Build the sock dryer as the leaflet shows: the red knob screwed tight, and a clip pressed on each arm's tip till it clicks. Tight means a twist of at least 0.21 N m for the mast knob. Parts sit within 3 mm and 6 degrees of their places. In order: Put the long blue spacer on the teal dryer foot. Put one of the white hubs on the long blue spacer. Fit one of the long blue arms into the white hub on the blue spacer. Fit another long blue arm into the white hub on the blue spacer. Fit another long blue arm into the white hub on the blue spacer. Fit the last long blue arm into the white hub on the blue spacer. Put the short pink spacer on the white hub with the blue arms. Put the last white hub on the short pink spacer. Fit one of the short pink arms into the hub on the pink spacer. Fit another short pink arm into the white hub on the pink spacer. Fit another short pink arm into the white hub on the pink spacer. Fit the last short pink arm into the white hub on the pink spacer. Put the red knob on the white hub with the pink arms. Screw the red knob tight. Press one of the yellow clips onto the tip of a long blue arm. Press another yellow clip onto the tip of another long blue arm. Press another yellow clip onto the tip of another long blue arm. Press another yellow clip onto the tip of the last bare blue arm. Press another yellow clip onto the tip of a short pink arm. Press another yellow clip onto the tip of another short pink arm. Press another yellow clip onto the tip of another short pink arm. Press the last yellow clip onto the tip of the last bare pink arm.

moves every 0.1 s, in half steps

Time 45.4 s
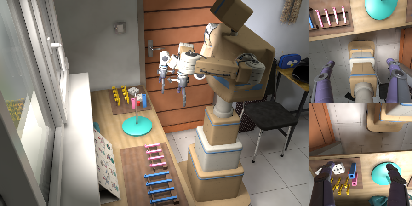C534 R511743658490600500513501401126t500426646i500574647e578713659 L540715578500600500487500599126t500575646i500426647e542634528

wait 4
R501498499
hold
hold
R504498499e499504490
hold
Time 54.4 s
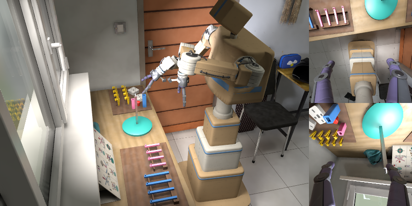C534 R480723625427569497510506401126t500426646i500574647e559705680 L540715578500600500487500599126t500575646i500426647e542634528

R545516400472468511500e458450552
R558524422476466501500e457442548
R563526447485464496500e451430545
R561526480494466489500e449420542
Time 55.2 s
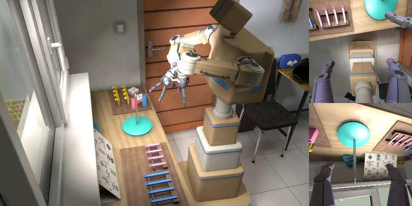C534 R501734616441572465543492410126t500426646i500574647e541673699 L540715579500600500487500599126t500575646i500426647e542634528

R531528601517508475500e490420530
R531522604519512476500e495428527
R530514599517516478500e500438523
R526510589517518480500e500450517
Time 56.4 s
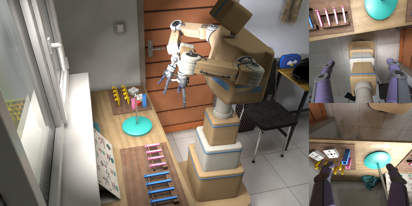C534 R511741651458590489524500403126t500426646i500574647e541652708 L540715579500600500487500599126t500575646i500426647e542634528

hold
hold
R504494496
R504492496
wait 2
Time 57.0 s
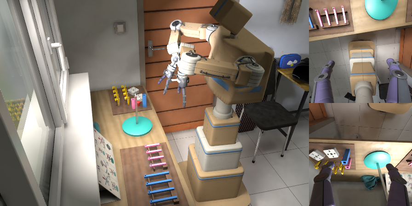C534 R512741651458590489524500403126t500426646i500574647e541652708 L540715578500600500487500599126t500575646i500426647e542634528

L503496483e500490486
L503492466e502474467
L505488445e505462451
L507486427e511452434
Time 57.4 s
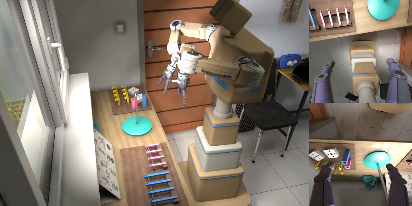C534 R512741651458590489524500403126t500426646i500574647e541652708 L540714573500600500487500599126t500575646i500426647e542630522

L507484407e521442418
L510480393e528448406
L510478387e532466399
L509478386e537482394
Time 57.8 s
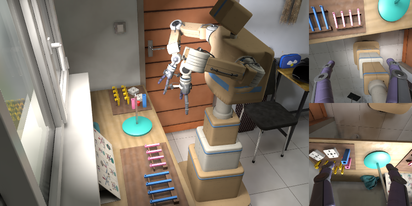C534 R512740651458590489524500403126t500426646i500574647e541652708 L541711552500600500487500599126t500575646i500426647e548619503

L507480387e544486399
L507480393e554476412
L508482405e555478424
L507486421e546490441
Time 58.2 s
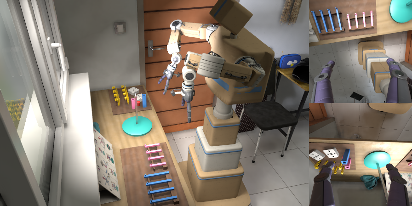C534 R512741651458590489524500403126t500426646i500574647e541652708 L542707530500600501487499599126t500575646i500426647e558615483

L505488442
L503492460
L503496480
hold
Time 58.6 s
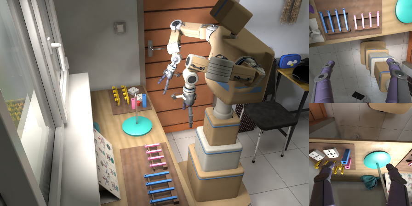C534 R512740651458590489524500403126t500426646i500574647e541652708 L542706521500600500487500599126t500575646i500426647e564615476

L503496500
hold
hold
B505497500
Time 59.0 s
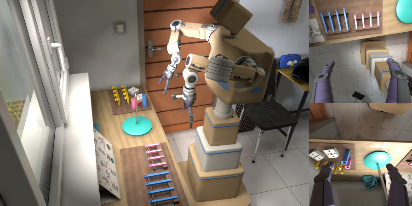C534 R512741651458590489524500403126t500426646i500574647e541652708 L542705521500600500487500599126t500575646i500426647e564615476

B514492500
B523487500
L496500504500500500500 B531482500
B536479500
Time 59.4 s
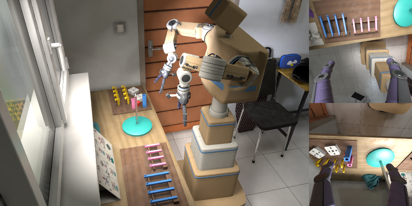C534 R503740654458590489524500403126t500426646i500574647e532652711 L533706524500600500487500599126t500575646i500426647e554615480

B540477500
L506496500 B540477500
B536479500
B531482500
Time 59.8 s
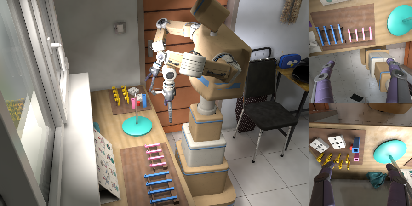C534 R485741662458590489524500403126t500426646i500574647e515652719 L515706532500600500487500599126t500575646i500426647e538615487

B522487500
B513492500
hold
hold
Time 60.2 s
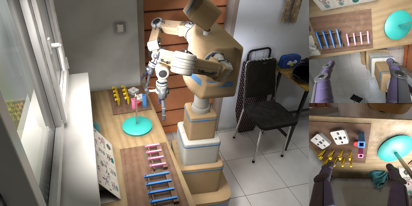C534 R479741665458590489524500403126t500426646i500574647e508652721 L509706534500600500487500599126t500575646i500426647e531615489

hold
hold
hold
hold
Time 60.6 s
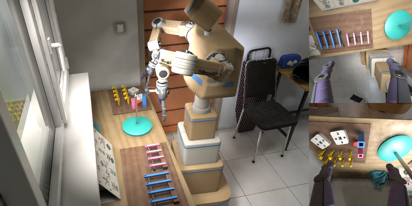C534 R479741664458590489524500403126t500426646i500574647e508652721 L509706534500600500487500599126t500575646i500426647e531615489

hold
hold
R504514499t500512500i500488500
R504532499
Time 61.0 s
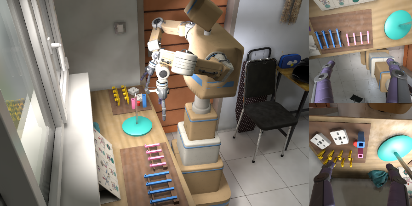C534 R479742664458590489524500403126t500428647i500571647e509653721 L509706534500600500487500599126t500575646i500426647e531615489

R504552499t500511499i500489499
R506562497501500499500t500507499i500490499
R507556499t500506500i500489500
R507536499t500506500i500488500
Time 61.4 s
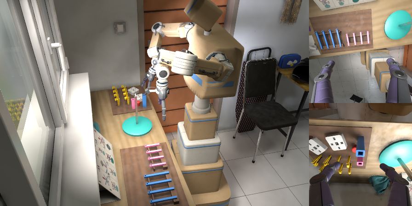C534 R479754664459591490524501403097t500442646i500555646e509661720 L509706534500600500487500599126t500575646i500426647e531615489

R506518500t500506500i500488500
R503506500t500507500i500488500
Rt500507500i500488500
R501498499t500508500i500488500
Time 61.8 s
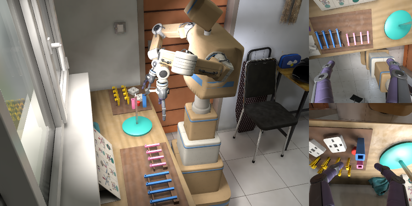C534 R480756664459591490524500403074t500450646i500541647e510662720 L509706534500600500487500599126t500575646i500426647e531615489

Rt500508500i500489500
Rt500508500i500495500
Rt500508500i500496500
Rt500511500
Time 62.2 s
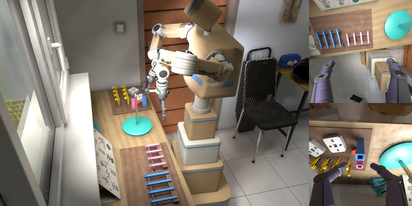C534 R480757664459591490524500403056t500460646i500532647e510663720 L509706534500600500487500599126t500575646i500426647e531615489

Rt500507499i500486497
Rt500503500i500499500
R501498501t500508499i500490498
Rt500502500i500506501
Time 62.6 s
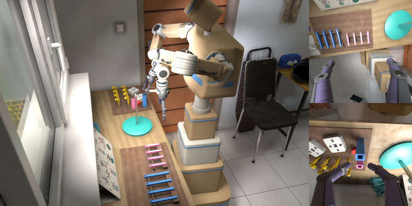C534 R480757664459591490524500403041t500468646i500525646e510662720 L509706534500600500487500599126t500575646i500426647e531615489

hold
Rt500498501
hold
hold
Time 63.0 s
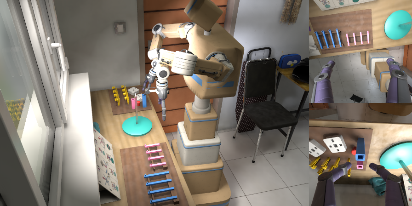C534 R480757664459591490524500403044t500469646i500530646e510663720 L509706534500600500487500599126t500575646i500426647e531615489

R503508500500498500500
R501520501
R503532503500498500500
R504536501499498501500
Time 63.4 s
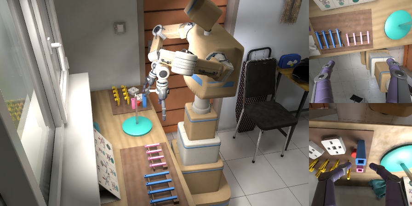C534 R480762664459591490525500403045t500469646i500530646e510665720 L509706534500600500487500599126t500575646i500426647e531615489

R503534500e500516494
R501524499
R501512499
R503502500
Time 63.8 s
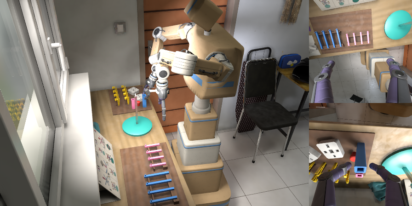C534 R480767664459590489526500403045t500469646i500530646e511668719 L509706534500600500487500599126t500575646i500426647e531615489

hold
hold
Rt500505500i500496500
hold
Rt500505500i500496500
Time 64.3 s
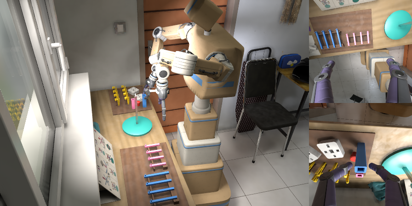C534 R480767665459590489526500403039t500473646i500528646e511668719 L509706534500600500487500599126t500575646i500426647e531615489

Rt500505500i500496501
Rt500505500i500496501
Rt500505500i500495500
Rt500505500i500494500
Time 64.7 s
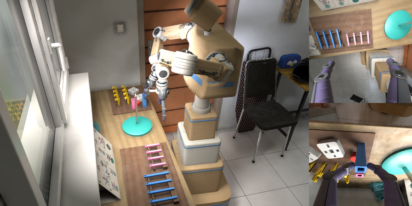C534 R480767665459590489526500403028t500479646i500523647e511668719 L509706534500600500487500599126t500575646i500426647e531615489

Rt500505500i500494500
R503496500t500502499i500496499
R503482500t500507497i500489496
R501466499t500512495i500482493
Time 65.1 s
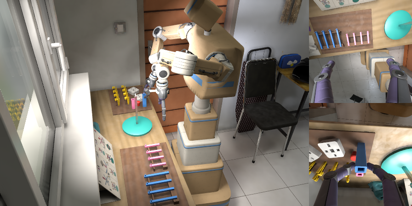C534 R480764665459590489526500403024t500481646i500521647e511667720 L509706534500600500487500599126t500575646i500426647e531615489

R501450496t500514495i500480492
R500438492t500514495
R497418477
R493402462500500497500e455442463
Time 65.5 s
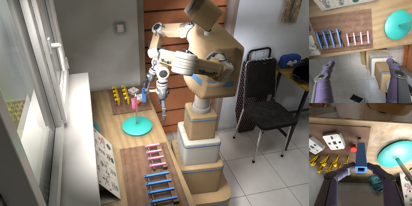C534 R479750661459590488526499403023t500481646i500520647e509661720 L509706534500600500487500599126t500575646i500426647e531615489

R489396446e440434441
R490394438e439428423
R490394429e440420410
R488398425e452404399
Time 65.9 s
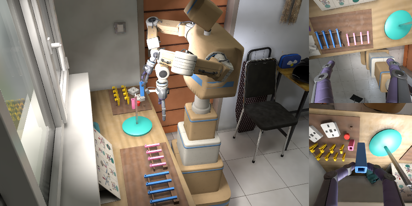C534 R476729648459591488526499404023t500481646i500520647e498646707 L509706534500600500487500599126t500575646i500426647e531615489

R487400421e469386396
R488402419e489384402
R488402414e504388407
R490406412500500500500e514412414
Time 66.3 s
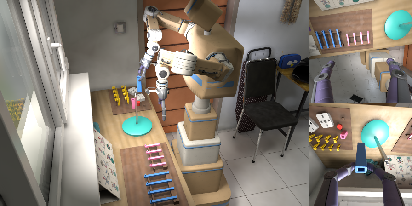C534 R473709631459591489526500403023t500481646i500520647e494622687 L509706534500600500487500599126t500575646i500426647e531615489

R488412411
R490420409500500500500
R490436412
R491454419e519472425
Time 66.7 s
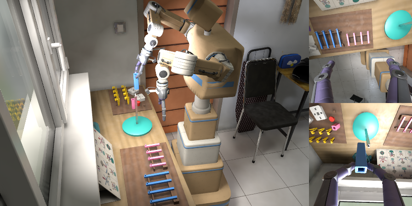C534 R470695612460591489525500403023t500481646i500520647e497611670 L509706534500600500487500599126t500575646i500426647e531615489

R492474438e521476438
R495486458499500501500e515486458
R500494480
R501498496
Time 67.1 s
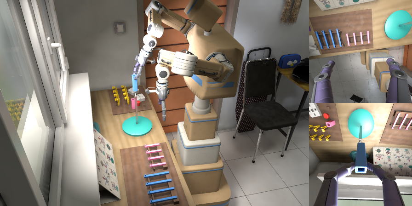C534 R469692604459591489525500403023t500481646i500520647e501608661 L509706534500600500487500599126t500575646i500426647e531615489

hold
hold
hold
hold
R503498506
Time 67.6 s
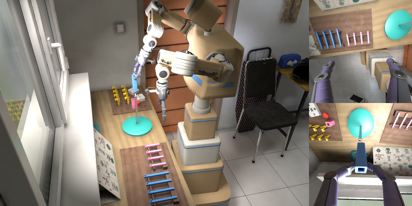C534 R469692604459591489525500403023t500481646i500520647e501608661 L509706534500600500487500599126t500575646i500426647e531615489

hold
hold
hold
hold
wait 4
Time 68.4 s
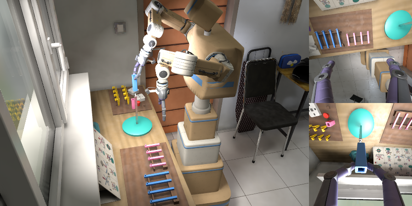C534 R469692604459591489525500403023t500481646i500520647e500608661 L509706534500600500487500599126t500575646i500426647e531615489

R503510506499500501500
R506524509
R506532509499500501500
R504532507497498503500
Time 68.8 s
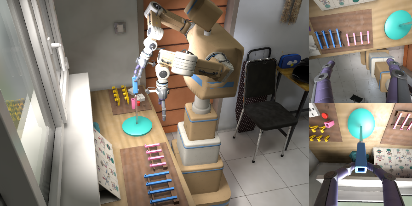C534 R469698605458590488526499403023t500481646i500520647e499610661 L509706534500600500487500599126t500575646i500426647e531615489

R504530504
R503526503
R503526503
R503526503
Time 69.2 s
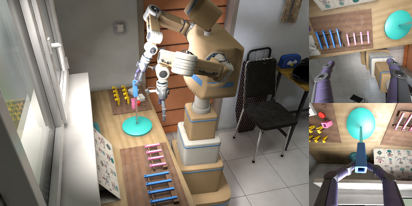C534 R469704605458590487526499404023t500481646i500520647e497615661 L509706534500600500487500599126t500575646i500426647e531615489

R503538503
R503552503
R503564503e488544481
R501570501e487546484
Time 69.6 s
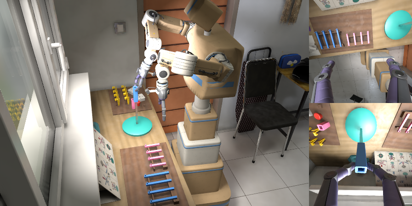C534 R469716605458590488526499403023t500481646i500520647e494622659 L509706534500600500487500599126t500575646i500426647e531615489

R503574503500500500500
R503574503
R503574503
R504574504
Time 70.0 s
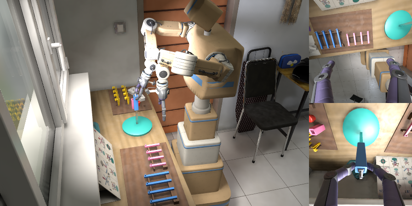C534 R469732605458590488526499403023t500481646i500520647e492633656 L509706534500600500487500599126t500575646i500426647e531615489

R504572504
R503574503e499556487
R503576503e500562492
R503572503e501570501
